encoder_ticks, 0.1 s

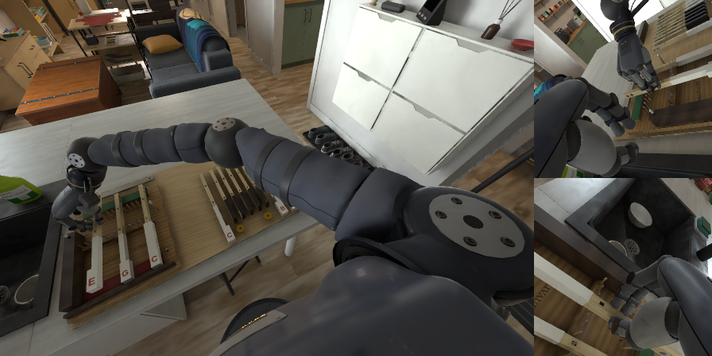R joints 81 -11 -95 45 110 -49 -40, 563 218 1009, 0 3 -100, 7 100 3, 6, tips 15 37 124, 24 59 125, 6 58 126, -10 43 56, -22 42 51. L joints 73 75 -68 70 137 -80 -79, 520 441 1132, 11 -27 -96, -35 89 -29, 14, tips 15 -32 124, 23 -61 125, 6 -61 125, -10 -40 66, -21 -39 59. Torso joints 797. Base. Camera 113 -41 1501, 51 -34 -79, -55 -83 0
2971,1918,970,2559,3296,1490,1597,6,15,37,124,24,59,125,6,58,126,-10,43,56,-22,42,51,2876,2900,1269,2840,3605,1140,1153,14,15,-32,124,23,-61,125,6,-61,125,-10,-40,66,-21,-39,59,797,0,0,2048

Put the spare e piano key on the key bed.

2968,1919,971,2557,3294,1492,1594,0,17,52,120,23,53,123,6,50,122,-11,43,56,-21,42,51,2876,2900,1269,2840,3605,1140,1153,14,15,-33,124,23,-61,125,6,-61,125,-10,-40,66,-21,-39,60,797,0,0,2048
